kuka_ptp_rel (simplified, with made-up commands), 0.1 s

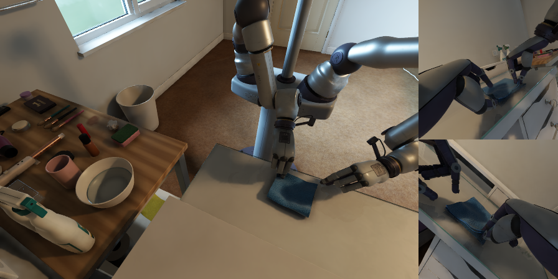R joints -35 63 122 -148 54 158, 474 161 760, 27 9 -96, 91 29 29, 0, tips 16 44 138, 23 56 138, 5 33 83, -11 28 71. L joints 47 43 133 -85 -66 8, 448 300 780, 37 -61 -70, -73 28 -63, 11, tips 17 -28 137, 25 -74 138, 5 -37 99, -11 -31 88. Camera 924 191 1358, -56 -40 -73, -54 84 -5

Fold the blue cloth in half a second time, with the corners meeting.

R: PTP_REL {A1 -0.14, A2 -0.39, A3 0.07, A4 0.25, A5 -0.27, A6 -0.20}
R: SET_thumb({thumb_x -1.1, thumb_y -17.2, thumb_z 4.5})
R: SET_index({index_x 1.5, index_y 18.5, index_z 5.0})
R: SET_middle({middle_x 0.0, middle_y 1.5, middle_z 6.2})
R: SET_ring({ring_x 0.0, ring_y 1.5, ring_z 5.0})
